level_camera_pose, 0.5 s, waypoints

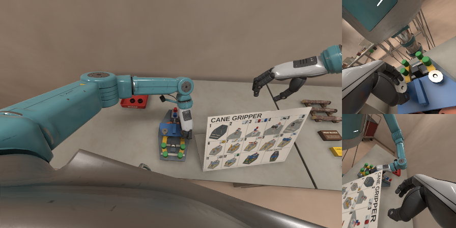R 317 313 276, 0 100 1, -89 0 45, 44, tips 15 17 124, 24 76 125, 7 76 125. L 59 548 253, -1 100 1, -28 -1 96, 33, tips 16 -22 124, 24 -70 125, 6 -70 125. Base. Head 16 57. Camera 1425, 0 84 54, 100 0 0
R579578319500600501411500545044t500500500i500500500m500500500 L515637313499600501472499596033t500500500i500500500m500500500 B500500500 E500500

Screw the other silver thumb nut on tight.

R579578319500600500411500545044m500501500 L515637313499600500402499518036t499500500i500498500m501498500
